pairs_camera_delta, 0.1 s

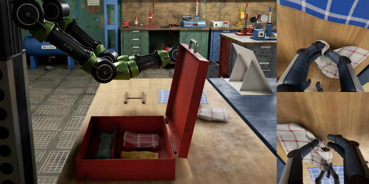R 238 47 1566, 0 96 27, -99 -3 11, 21, tips 0 -19 144, 12 20 146, -12 19 146. L 252 28 1723, 0 99 17, 100 -1 5, 0, tips 0 6 146, 12 -3 147, -12 -4 148. Base. Camera 545, 0 -96 -27

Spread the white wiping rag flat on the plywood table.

R: position x=-1 y=+4 z=+25 rotation rx=+0.0 ry=+0.2 rz=+0.1 grip=+5 thumb thumb_x=+0 thumb_y=-4 thumb_z=+2 index index_x=+0 index_y=+1 index_z=+1 middle middle_x=+0 middle_y=+2 middle_z=+1 | L: position x=+0 y=-1 z=+0 rotation rx=-4.8 ry=+0.1 rz=-0.4 thumb thumb_x=+0 thumb_y=-18 thumb_z=-9 index index_x=+0 index_y=+12 index_z=-6 middle middle_x=+0 middle_y=+16 middle_z=-8 | base forward=+0 left=+0 turn_left=+0.0
